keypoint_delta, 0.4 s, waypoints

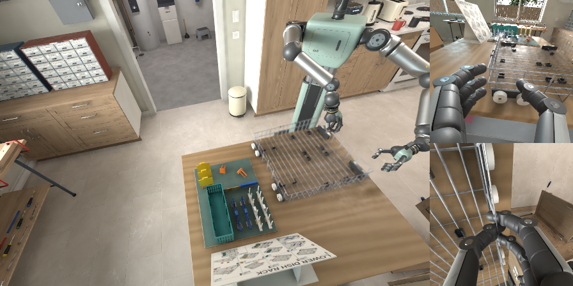R 660 917 859, 31 94 -14, 93 -27 23, 0, tips 0 -2 145, 23 -12 138, 0 15 150, -23 -4 143. L 786 895 589, -95 18 -27, -28 1 96, 48, tips 0 34 145, 23 -32 147, 0 -32 147, -23 -32 147. Base. Camera 1014, -7 75 66, 100 10 0

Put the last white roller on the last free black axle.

R499497500473508493527492506t500476498i500530508m500505496r500526502 L500500500499500505501499496t500500500i500499500m500500500r500501500 B500500500
